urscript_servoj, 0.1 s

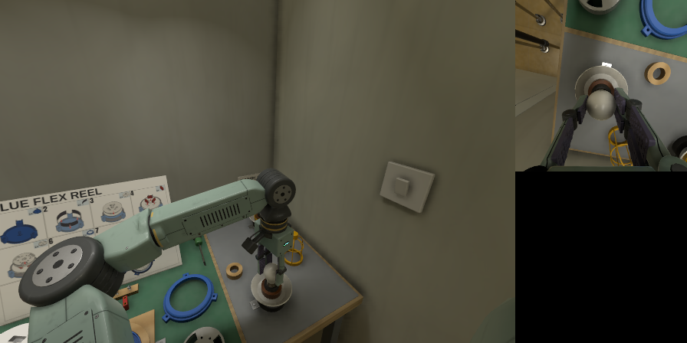R joints -11 102 73 113 72 101 162, 512 -315 98, 0 0 -100, 100 4 0, 42. Torso joints 618. Base. Camera 230 -56 533, 74 -56 -37, -60 -80 0
servoj([-0.1849, 1.7741, 1.2755, 1.9742, 1.2592, 1.7574, 2.8285])
rq_move(166)
set_torso([0.618])
set_base([0.000, 0.000, 0.0000])

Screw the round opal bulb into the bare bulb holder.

servoj([-0.1840, 1.7739, 1.2788, 1.9717, 1.2612, 1.7553, 2.8221])
rq_move(142)
set_base([0.000, 0.000, 0.0001])
